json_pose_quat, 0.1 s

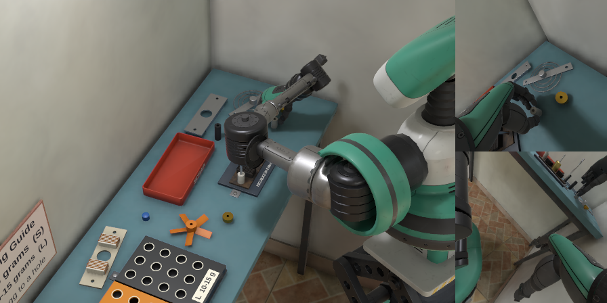R 262 -200 693, 0 0 -100, 70 71 0, 96, tips 15 -12 123, 21 106 124, 4 106 125, -12 107 122, -28 104 102. L 560 1 831, 0 0 -100, -86 -51 0, 19, tips 16 -30 125, 24 -65 125, 6 -64 125, -10 -42 56, -22 -42 51. Base. Camera -554 938 2123, 59 -41 -70, -57 -82 0
{"right": {"position": [0.262, -0.200, 0.693], "rotation": [0.002, 0.381, 0.924, -0.001], "gripper": 0.096, "thumb": [0.015, -0.012, 0.123], "index": [0.021, 0.106, 0.124], "middle": [0.004, 0.106, 0.125], "ring": [-0.012, 0.107, 0.122], "little": [-0.028, 0.104, 0.102]}, "left": {"position": [0.560, 0.001, 0.831], "rotation": [0.002, -0.868, 0.497, 0.001], "gripper": 0.019, "thumb": [0.016, -0.030, 0.125], "index": [0.024, -0.065, 0.125], "middle": [0.006, -0.064, 0.125], "ring": [-0.010, -0.042, 0.056], "little": [-0.022, -0.042, 0.051]}, "base": [0.000, 0.000, 0.000]}

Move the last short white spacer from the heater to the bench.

{"right": {"position": [0.261, -0.200, 0.693], "ring": [-0.013, 0.107, 0.122]}, "left": {"gripper": 0.020, "index": [0.023, -0.064, 0.125], "ring": [-0.010, -0.040, 0.063], "little": [-0.021, -0.040, 0.057]}}
